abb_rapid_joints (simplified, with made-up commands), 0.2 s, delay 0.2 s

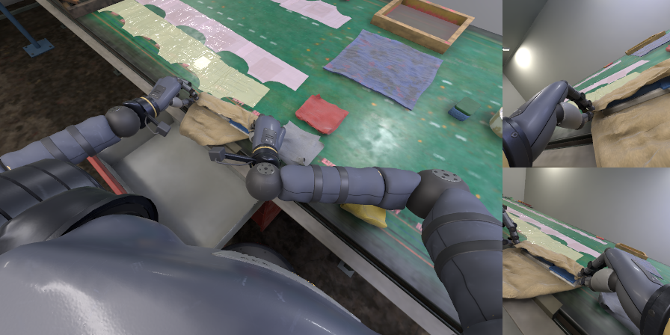R joints 61 5 -99 113 -11 -92 111, 445 148 890, 46 39 -80, 87 -2 50, 0, tips 16 43 125, 25 54 127, 6 50 125, -10 42 58, -22 41 52. L joints -34 63 13 119 -11 -11 78, 496 379 885, 63 -17 -76, -77 4 -64, 0, tips 14 -40 124, 24 -50 125, 7 -51 125, -10 -42 58, -22 -40 53. Torso joints 655. Base. Head 22 62. Camera 110 25 1347, 43 18 -88, 38 -93 0
T_ROB_R: MoveAbsJ [61.0,5.4,-99.2,113.4,-11.4,-91.9,110.8], v10, fine, tool0;
T_ROB_R: g_MoveTo 0.0;
T_ROB_R: Set_thumb [16.3,42.6,125.5];
T_ROB_R: Set_index [25.1,53.9,126.7];
T_ROB_R: Set_middle [5.8,50.1,125.1];
T_ROB_R: Set_ring [-9.9,41.9,57.6];
T_ROB_R: Set_little [-21.8,41.0,52.0];
T_ROB_L: MoveAbsJ [-34.1,63.2,12.6,118.7,-11.1,-11.1,78.0], v10, fine, tool0;
T_ROB_L: g_MoveTo 0.0;
T_ROB_L: Set_thumb [14.5,-40.0,123.8];
T_ROB_L: Set_index [24.5,-49.6,125.0];
T_ROB_L: Set_middle [7.2,-50.8,124.9];
T_ROB_L: Set_ring [-10.0,-41.8,58.1];
T_ROB_L: Set_little [-21.7,-40.4,52.5];
Set_torso [654.6];
Set_base [0.0,0.0,0.0];
Set_head [22.1,62.0];

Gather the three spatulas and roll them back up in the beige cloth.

T_ROB_R: MoveAbsJ [60.7,5.0,-99.5,113.6,-11.8,-93.2,110.5], v10, fine, tool0;
T_ROB_R: g_MoveTo 22.4;
T_ROB_R: Set_thumb [15.1,28.4,123.6];
T_ROB_R: Set_index [23.8,64.6,124.8];
T_ROB_R: Set_middle [6.2,64.6,125.3];
T_ROB_R: Set_ring [-9.8,40.7,64.6];
T_ROB_R: Set_little [-21.4,39.7,58.4];
T_ROB_L: MoveAbsJ [-35.2,62.7,13.5,119.1,-11.2,-10.7,77.8], v30, fine, tool0;
T_ROB_L: g_MoveTo 21.4;
T_ROB_L: Set_thumb [15.0,-29.2,124.0];
T_ROB_L: Set_index [23.3,-64.9,125.2];
T_ROB_L: Set_middle [6.7,-64.4,125.2];
T_ROB_L: Set_ring [-10.0,-40.8,65.1];
T_ROB_L: Set_little [-21.2,-38.4,58.6];
